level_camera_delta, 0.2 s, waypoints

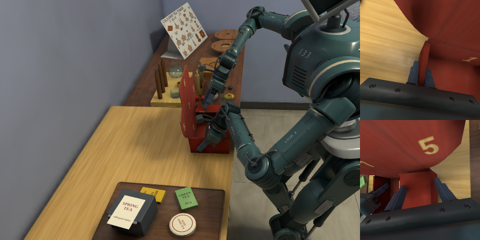R 33 781 1221, -53 79 -29, -4 32 95, 69. L -2 848 1011, -56 82 11, 17 -2 99, 9. Base. Camera 878, -6 57 82, 100 10 0

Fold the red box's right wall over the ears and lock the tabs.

R501524493504502494494 L499509499500500502498 B500500500
